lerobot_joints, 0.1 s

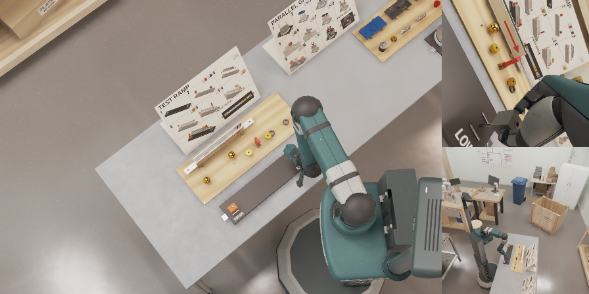R joints 69 79 123 -63 -31, 187 -346 84, -24 -24 -94, 71 -71 0, 12, tips 15 27 124, 15 63 125, 7 45 63. Torso joints 975. Base. Camera 360 371 2363, 6 -32 -95, -100 5 -8
{"j1.pos": 69.2, "j2.pos": 79.2, "j3.pos": 122.9, "j4.pos": -63.4, "j5.pos": -30.8, "grip.pos": 13, "thumb_x.pos": 15.3, "thumb_y.pos": 26.6, "thumb_z.pos": 124.3, "index_x.pos": 15.1, "index_y.pos": 63.3, "index_z.pos": 125.4, "middle_x.pos": 6.9, "middle_y.pos": 44.9, "middle_z.pos": 63.0, "t1.pos": 975.4, "forward.pos": 0.0, "left.pos": 0.0, "turn_left.pos": 0.0}

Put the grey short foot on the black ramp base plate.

{"j1.pos": 69.1, "j2.pos": 80.9, "j3.pos": 121.1, "j4.pos": -63.4, "j5.pos": -30.7, "grip.pos": 0, "thumb_x.pos": 16.4, "thumb_y.pos": 39.2, "thumb_z.pos": 121.3, "index_x.pos": 17.1, "index_y.pos": 51.2, "index_z.pos": 122.4, "middle_x.pos": 6.9, "middle_y.pos": 45.0, "middle_z.pos": 63.1, "t1.pos": 975.4, "forward.pos": 0.1, "left.pos": 0.0, "turn_left.pos": 0.0}
